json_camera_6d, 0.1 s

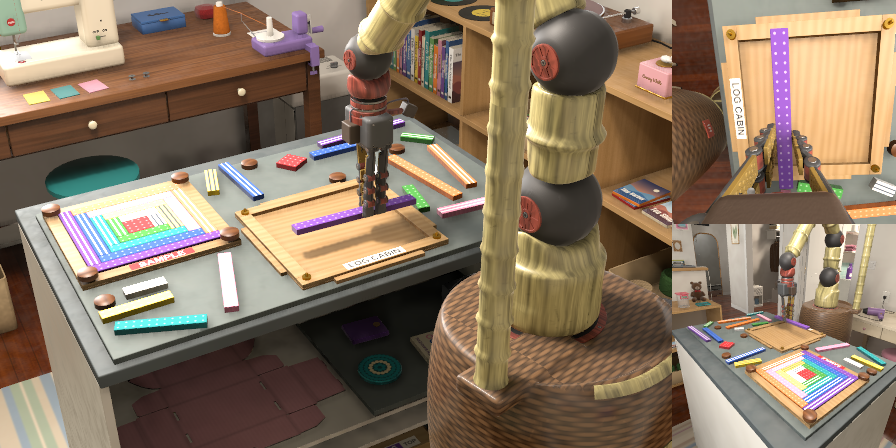R 61 -42 1743, 2 88 47, -46 -41 79, 24. Base. Camera 920, -3 -87 -50
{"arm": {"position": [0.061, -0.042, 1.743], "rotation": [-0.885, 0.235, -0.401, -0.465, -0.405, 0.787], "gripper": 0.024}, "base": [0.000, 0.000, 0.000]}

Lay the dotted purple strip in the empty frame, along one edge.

{"arm": {"position": [0.071, -0.020, 1.710], "rotation": [-0.883, 0.229, -0.410, -0.469, -0.386, 0.794], "gripper": 0.018}, "base": [0.000, 0.000, 0.000]}
